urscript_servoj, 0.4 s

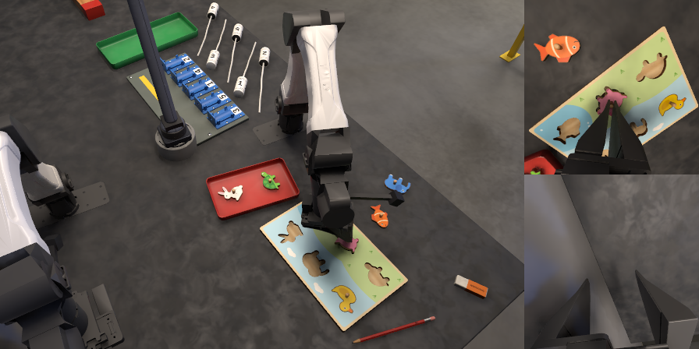R joints 2 27 72 84 92 -2, 397 -296 970, -4 -3 -100, -6 100 -3, 75. L joints 19 15 110 46 97 -110, 433 239 887, 18 6 -98, 78 -62 10, 7. Camera 751 -123 1697, -54 26 -80, 44 90 0
servoj([0.0301, 0.4713, 1.2511, 1.4618, 1.6000, -0.0295]) # right
rq_move(0) # right
servoj([0.3240, 0.2550, 1.9235, 0.8093, 1.6906, -1.9204]) # left
rq_move(232) # left

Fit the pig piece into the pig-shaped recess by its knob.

servoj([0.3233, 0.2829, 1.8909, 0.8454, 1.6891, -1.9222]) # left
rq_move(247) # left
